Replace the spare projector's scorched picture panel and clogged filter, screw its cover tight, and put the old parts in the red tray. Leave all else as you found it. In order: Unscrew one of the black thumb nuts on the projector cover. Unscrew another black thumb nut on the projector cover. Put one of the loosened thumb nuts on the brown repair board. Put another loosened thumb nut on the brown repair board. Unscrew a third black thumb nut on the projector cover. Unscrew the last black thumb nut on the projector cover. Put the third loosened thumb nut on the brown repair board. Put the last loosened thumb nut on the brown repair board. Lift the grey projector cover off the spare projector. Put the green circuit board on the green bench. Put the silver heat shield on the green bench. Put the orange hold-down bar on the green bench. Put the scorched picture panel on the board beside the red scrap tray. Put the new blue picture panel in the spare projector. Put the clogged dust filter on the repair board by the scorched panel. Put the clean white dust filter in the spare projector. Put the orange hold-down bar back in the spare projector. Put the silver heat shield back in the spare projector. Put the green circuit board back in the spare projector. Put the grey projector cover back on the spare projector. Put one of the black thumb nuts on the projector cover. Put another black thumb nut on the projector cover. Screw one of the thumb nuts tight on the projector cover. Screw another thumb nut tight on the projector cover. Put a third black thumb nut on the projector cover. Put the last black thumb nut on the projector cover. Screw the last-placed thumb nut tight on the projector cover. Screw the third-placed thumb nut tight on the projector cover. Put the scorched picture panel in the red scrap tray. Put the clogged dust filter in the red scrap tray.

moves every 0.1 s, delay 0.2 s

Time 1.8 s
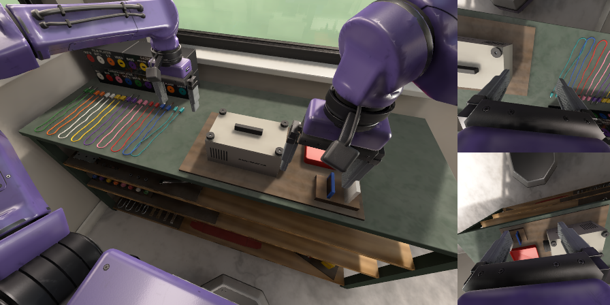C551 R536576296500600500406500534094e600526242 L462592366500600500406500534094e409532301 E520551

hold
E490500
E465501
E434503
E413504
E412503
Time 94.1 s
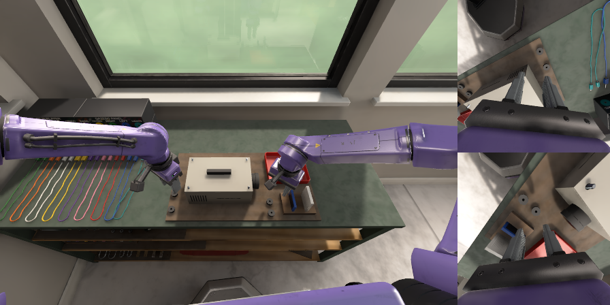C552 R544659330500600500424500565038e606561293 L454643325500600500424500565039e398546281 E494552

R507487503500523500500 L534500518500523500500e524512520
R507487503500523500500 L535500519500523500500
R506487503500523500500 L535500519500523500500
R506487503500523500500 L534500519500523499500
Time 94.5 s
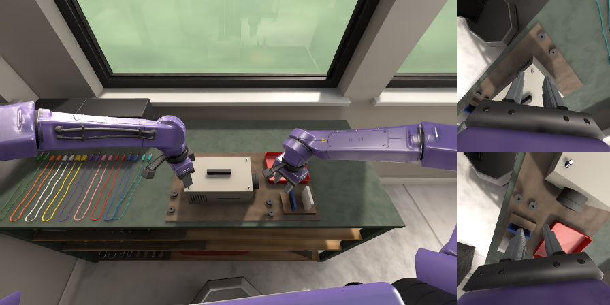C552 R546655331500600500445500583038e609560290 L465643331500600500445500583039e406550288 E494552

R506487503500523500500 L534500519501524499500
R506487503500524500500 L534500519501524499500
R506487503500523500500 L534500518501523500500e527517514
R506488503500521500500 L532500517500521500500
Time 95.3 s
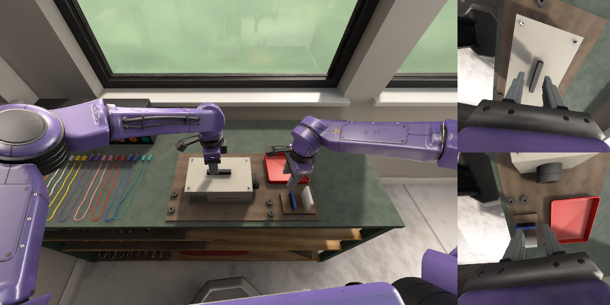C552 R550647333499600500494500600038e612559286 L487643343499600499494501600039e424559297 E494552

R500499500
L500500501
hold
hold
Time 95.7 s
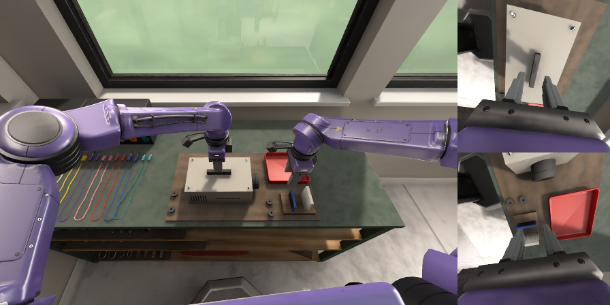C552 R550646334500600500500500600038e612559287 L489643345499600500499500600039e426560298 E494552

hold
hold
L500506500
L500514500500500500496
L500524500
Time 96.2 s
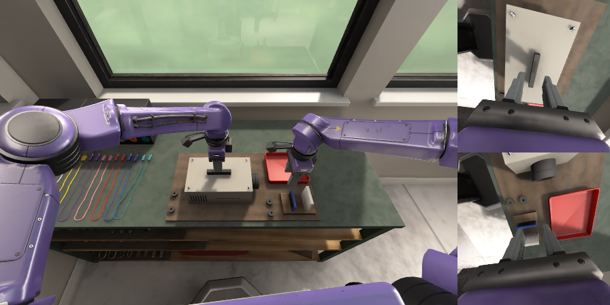C552 R550646334500600500500500600038e612559287 L489644345500600500499500600039e426560298 E494552

L500529500500501500496e501518503
L500529500
L500523500
L500514500
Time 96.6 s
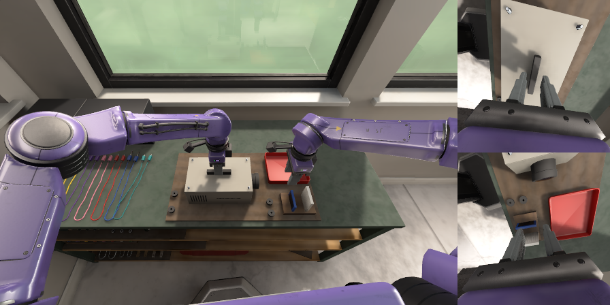C552 R550646334500600500500500600038e612559286 L489652345500600500500500600031e427565299 E494552

hold
hold
hold
hold
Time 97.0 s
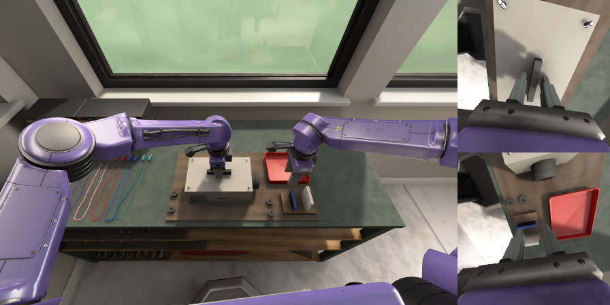C552 R550645334500600500500500600038e612559286 L489656345500600500500500600031e427567299 E494552

hold
hold
L500500500500500500477
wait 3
L500497500
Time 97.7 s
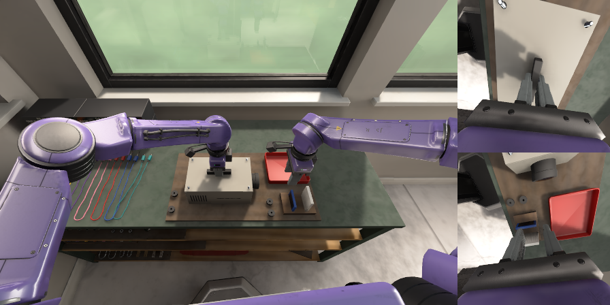C552 R550645334500600500500500600038e612559287 L489656345500600500500500600014e427567299 E494552

L500492500
L499485500
L500479499
L495474499
L486470499
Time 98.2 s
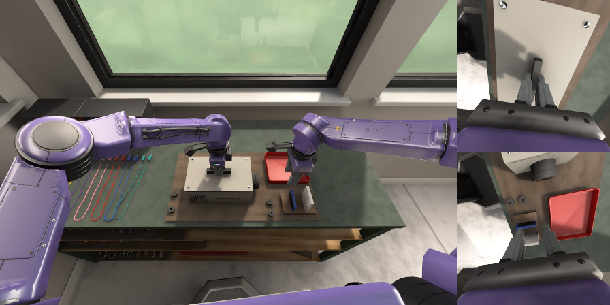C552 R550646334500600500500500600038e612559286 L489653345500600500500500600014e427565298 E494552

R496500500 L471473499e471486491
R490500501 L455483499
R477499504 L443492498
R463499507 L436498498
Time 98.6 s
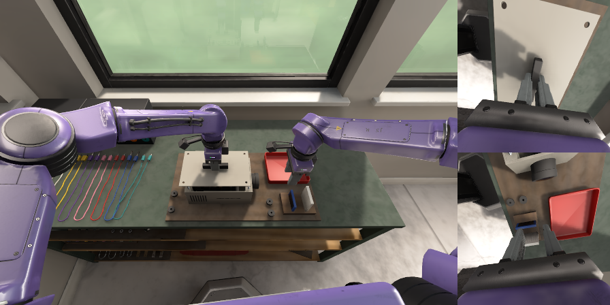C552 R550646334500600500500500600038e611559287 L483644345500600500500500600014e418559296 E494552

R450499509500500500503 L435500498e453500480
R441500510 L436500497
R435500511 L436500497
R433500512 L436500497
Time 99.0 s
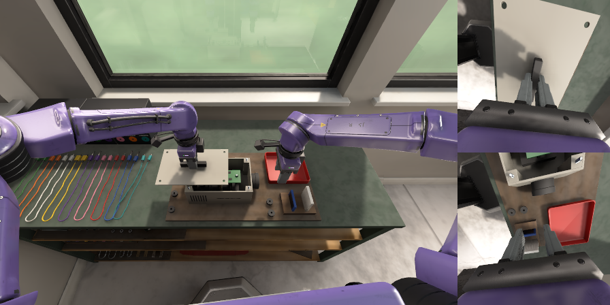C552 R537645336501600500500500600041e600557297 L462643344500600500500500600014e402559289 E494552

R433500512 L436499498e462505473
R433500512 L436500497
R435499512501500501503 L437499497
R438499511 L437500497
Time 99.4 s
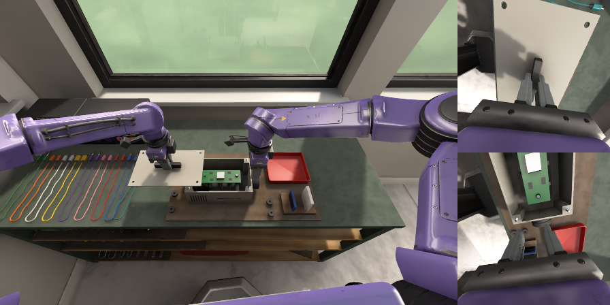C552 R515646340501600499500501600041e581558307 L440643343500600500500500600014e389560280 E494552

R449499509 L440499498500499500500e475508474
R463500506 L444499498e478508475
R478500504 L454499498e483508480
L467499498
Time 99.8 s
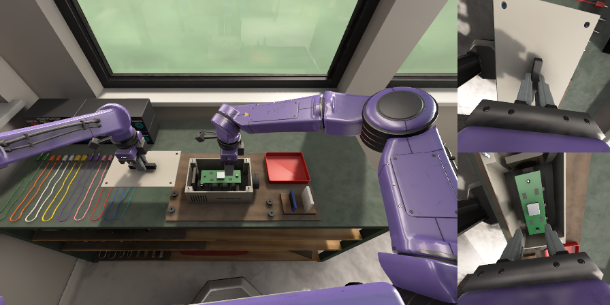C552 R495646344501600500500500600044e565561311 L419643342500600500500500600014e380562271 E494552

R497499501 L481499499
R500500501 L491499500
hold
L499499500
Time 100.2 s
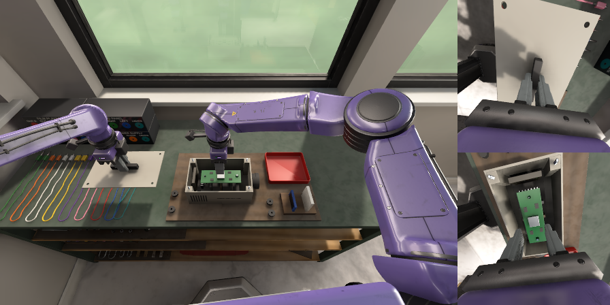C552 R491645345500600500500500600044e562562311 L407643342500600500499500600014e377564267 E494552

hold
hold
hold
hold
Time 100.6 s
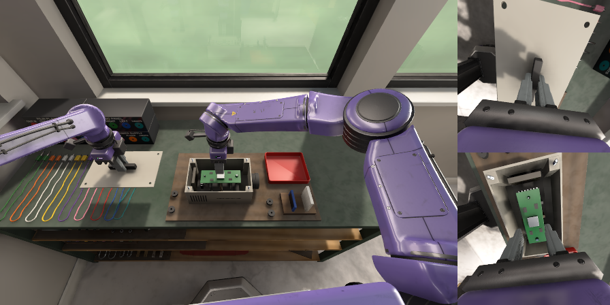C552 R490646345500600500500500600044e562562311 L407643342500600500499500600014e377564267 E494552

hold
R500505499
R500511499500500500497
R501521499
R501528500
R501531500
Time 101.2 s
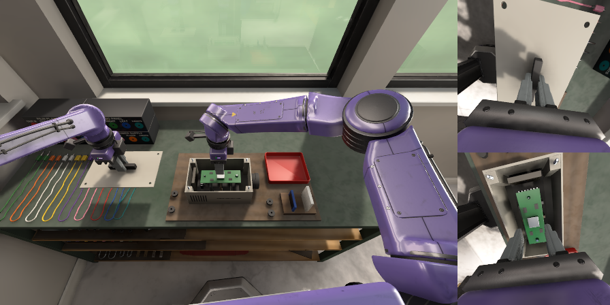C552 R490648345500600500500500600041e562564312 L407643342500600500499500600014e377564267 E494552

R500530499
R500524499
R500518499
R500510500
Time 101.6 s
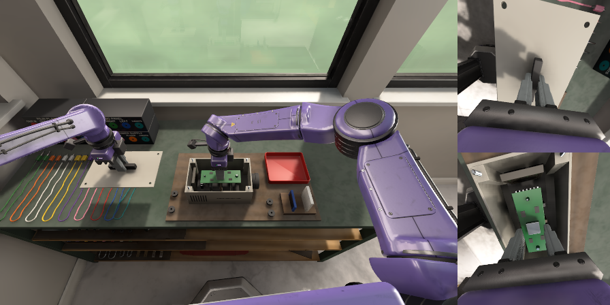C552 R491658344500600500500500600041e560569312 L407643342500600500499500600014e377564267 E494552

R500505500
hold
hold
hold
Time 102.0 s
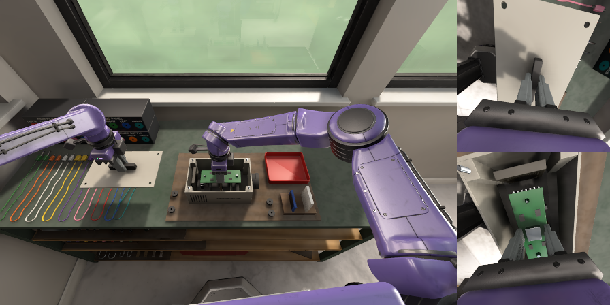C552 R491662345500600500500500600041e559571312 L407643342500600500499500600014e377564267 E494552

R501499499500500500481
hold
hold
R500500500
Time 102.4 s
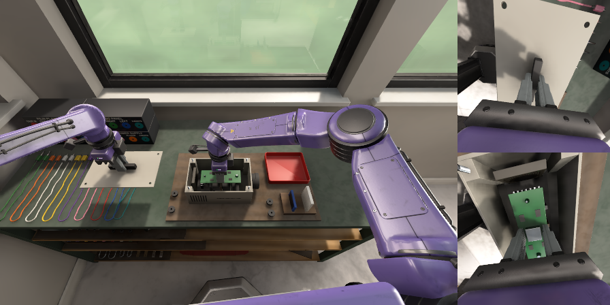C552 R491662344500600500500500600027e560571312 L407643342500600500499500600014e377564267 E494552

R500499500
R500493500500500500494
R500484500
R502470500
R507459498
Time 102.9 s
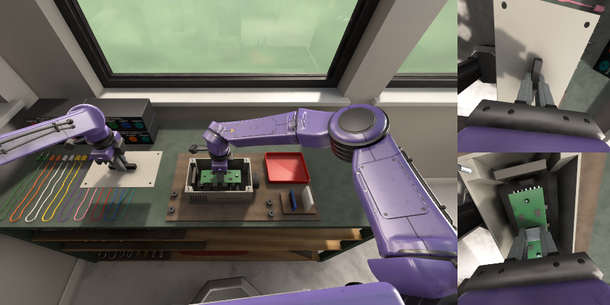C552 R491660344500600500500500600027e560570312 L407643342500600500499500600014e377564267 E494552

R525463495
R544475491
R559489489
R566497487
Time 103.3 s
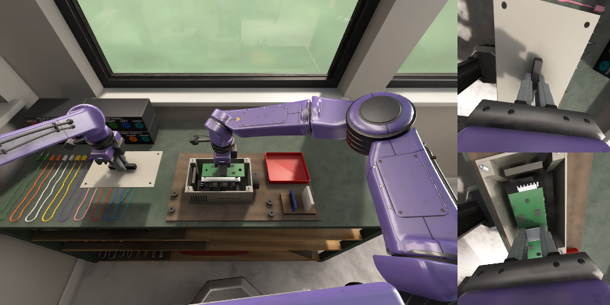C552 R498648343500600501500499600027e569562311 L407643342500600500499500600014e377564267 E494552

R568501487
R568502486
R568502486
R568502486
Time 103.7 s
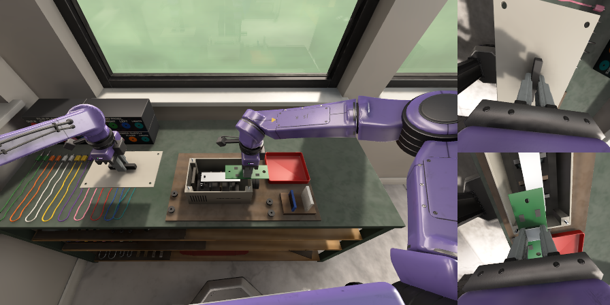C552 R520647339500600501500499600027e589559304 L407643342500600500499500600014e377564267 E494552

R568502487
R569503487
R569503487
R569502486
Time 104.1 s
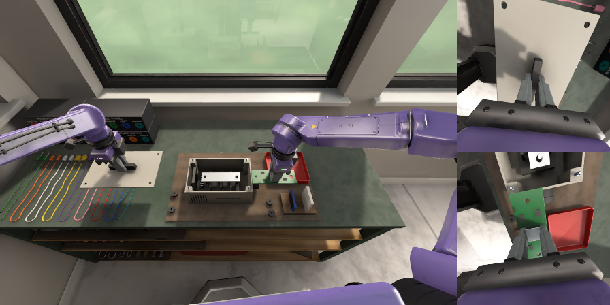C552 R543648335500600501500499600027e607559292 L407643342500600500499500600014e377564267 E494552

R568502486
R568502486
R568503487
R568503487
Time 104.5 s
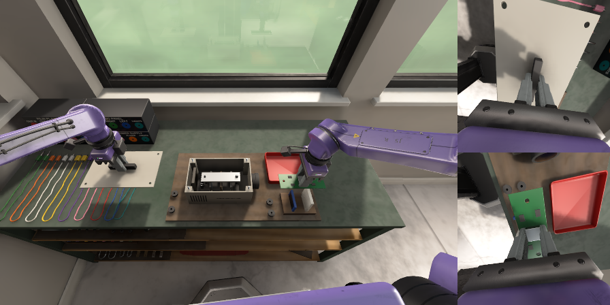C552 R566648331499600501500499600027e622564274 L407643342500600500499500600014e377564267 E494552

R568504487
R567506486
R563516486
R556529487
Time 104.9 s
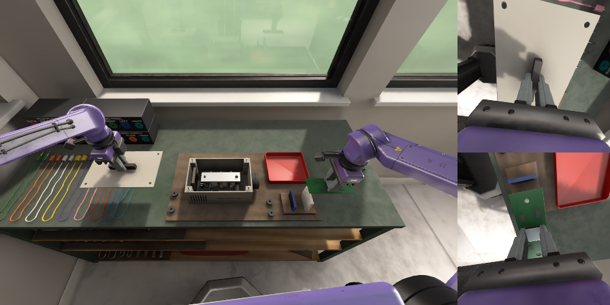C552 R589649327499600501500499600027e630579254 L407643342500600500499500600014e377564267 E494552

R541546491
R525558495
R511563498
R505559499e498463538
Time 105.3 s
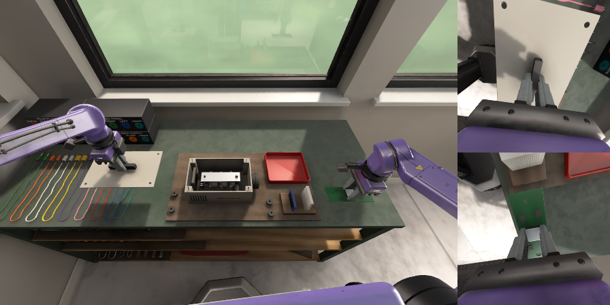C552 R604662324499600500500500600027e631588246 L407643342500600500499500600014e377564267 E494552

R503547499e495458543
R503534499e493468538
R502524500e493484527
R501517500e494492519
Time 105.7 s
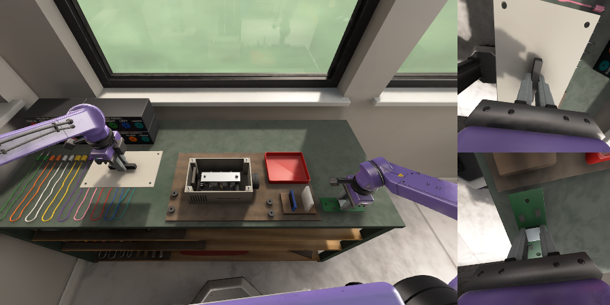C552 R605679323500600500500500600027e629576259 L407643342500600500499500600014e377564267 E494552

R500510500
hold
hold
hold
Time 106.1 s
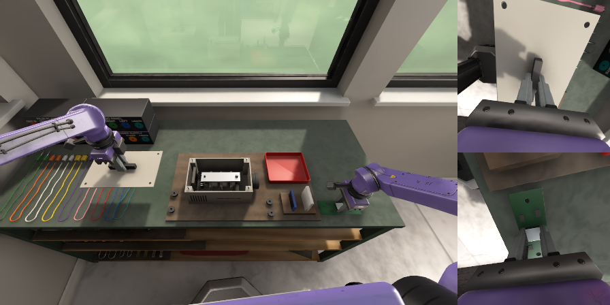C552 R605684323500600500500500600027e628574264 L407643342500600500499500600014e377564267 E494552

R501500500500500500515
hold
hold
hold
R500499499
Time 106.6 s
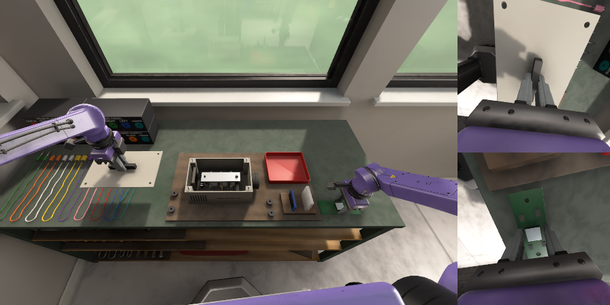C552 R606684323500600500500500600042e628574264 L407643342500600500499500600014e377564267 E494552

R499493500
R498485500
R491471501
R483459502
R473449504
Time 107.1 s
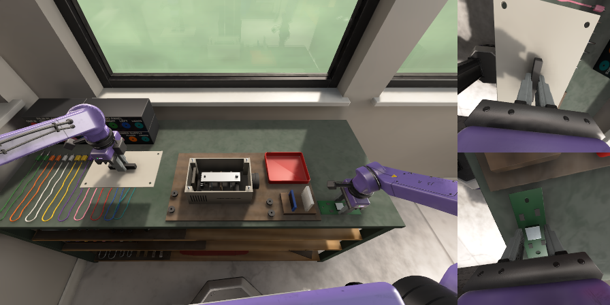C552 R605681323500600500500500600042e629575260 L407643342500600500499500600014e377564267 E494552

R466446506
R458447508
R452453509
R445462510e483449543
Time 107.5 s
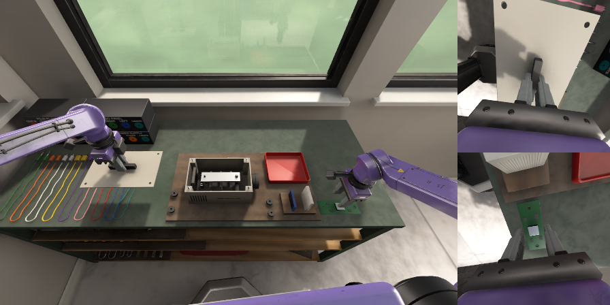C552 R596664325500600501500499600042e630578255 L407643342500600500499500600014e377564267 E494552

R439473511499500500503e477454548
R433484511e470461552
R431491512500500501503e465470553
R429495512
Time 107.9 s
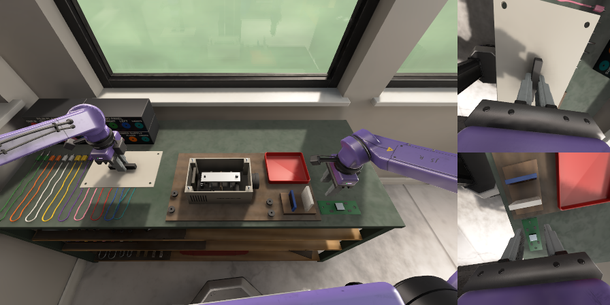C552 R578652329501600500500500600045e623561271 L407643342500600500499500600014e377564267 E494552

R429496513
R429496512
R429496512500499502503
R430496512
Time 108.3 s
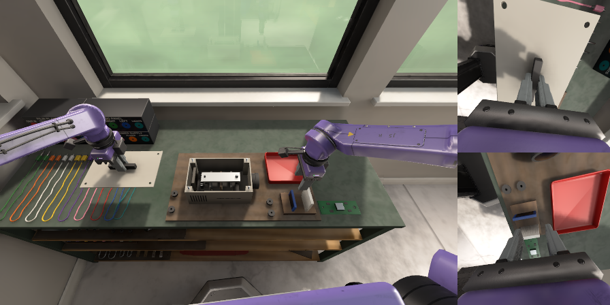C552 R554649333501600500500500600047e609554288 L407643342500600500499500600014e377564267 E494552

R430496512
R430496512500500501500
R429496512500500501503
R429496512
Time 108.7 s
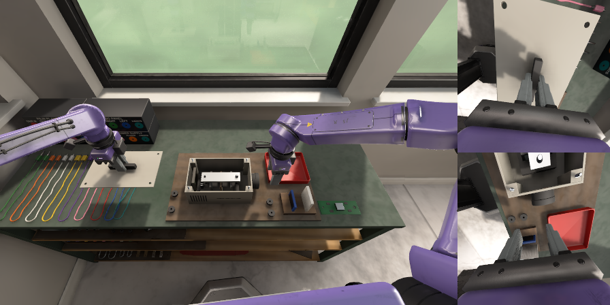C552 R531648337501600500499500600050e591553301 L407643342500600500499500600014e377564267 E494552

R430496513
R434496512
R439497511
R452498508
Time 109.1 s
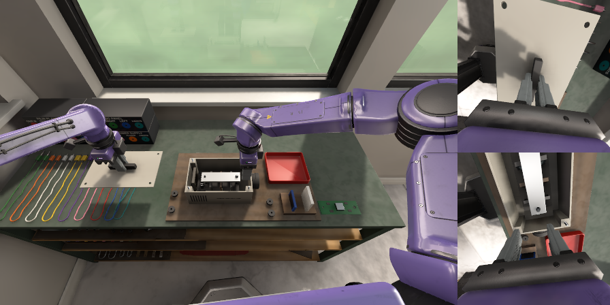C552 R507646342501600499499501600053e572555308 L407643342500600500499500600014e377564267 E494552

R467498505
R482499503
hold
hold
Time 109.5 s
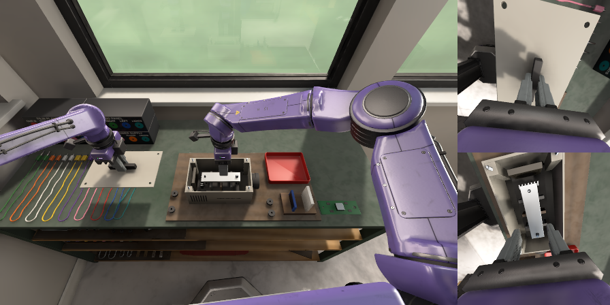C552 R492645344501600499499501600053e561558310 L407643342500600500499500600014e377564267 E494552

hold
hold
hold
hold
